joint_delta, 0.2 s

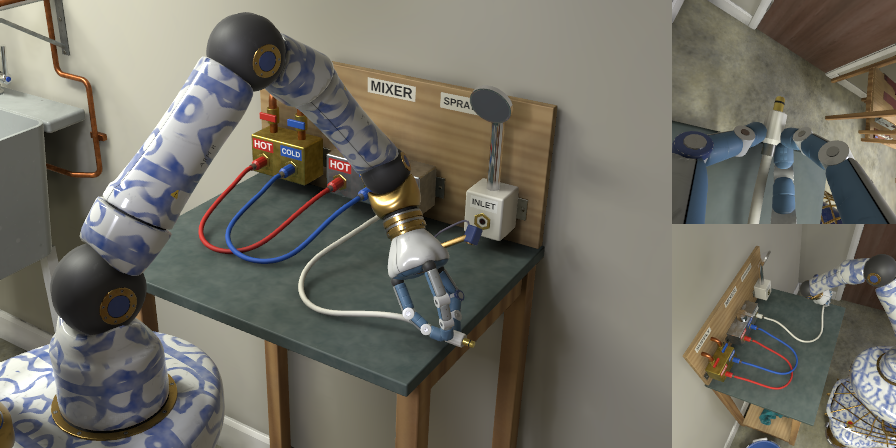R joints 12 36 1 104 -49 61 -157, 451 -245 33, -26 -62 -74, -96 11 25, 8, tips 0 -26 145, 7 0 147, -3 1 146. Torso joints 474. Base. Camera -477 -827 763, 68 57 -46, 64 -77 -1

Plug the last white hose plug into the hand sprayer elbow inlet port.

R485445503533462496477521t500524489i464483468m531483471 B500500500
